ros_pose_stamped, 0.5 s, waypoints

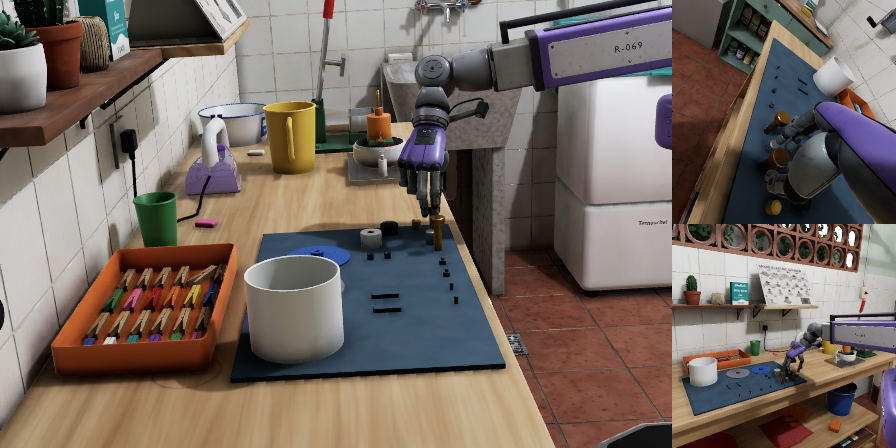R 532 -238 68, 0 0 -100, 75 66 0, 36, tips 15 22 122, 23 73 123, 6 72 123, -9 32 78, -18 32 70. Base. Camera 1371 894 513, -47 -82 -32, -86 51 -6
pose: {position: {x: 0.5318, y: -0.2381, z: 0.0675}, orientation: {x: 0.410, y: 0.912, z: 0.000, w: 0.001}}
gripper: {position: 0.0356}
thumb: {thumb_x: 0.0151, thumb_y: 0.0221, thumb_z: 0.1217}
index: {index_x: 0.0233, index_y: 0.0728, index_z: 0.1229}
middle: {middle_x: 0.0061, middle_y: 0.0724, middle_z: 0.1229}
ring: {ring_x: -0.0086, ring_y: 0.0315, ring_z: 0.0778}
little: {little_x: -0.0185, little_y: 0.0322, little_z: 0.0703}
base: {forward: 0.0000, left: 0.0000, turn_left: 0.000}

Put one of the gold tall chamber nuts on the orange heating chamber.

pose: {position: {x: 0.5318, y: -0.2384, z: 0.0670}, orientation: {x: 0.410, y: 0.912, z: 0.000, w: 0.000}}
gripper: {position: 0.0209}
thumb: {thumb_x: 0.0152, thumb_y: 0.0293, thumb_z: 0.1217}
index: {index_x: 0.0233, index_y: 0.0647, index_z: 0.1229}
middle: {middle_x: 0.0061, middle_y: 0.0635, middle_z: 0.1229}
ring: {ring_x: -0.0087, ring_y: 0.0312, ring_z: 0.0776}
little: {little_x: -0.0180, little_y: 0.0320, little_z: 0.0705}
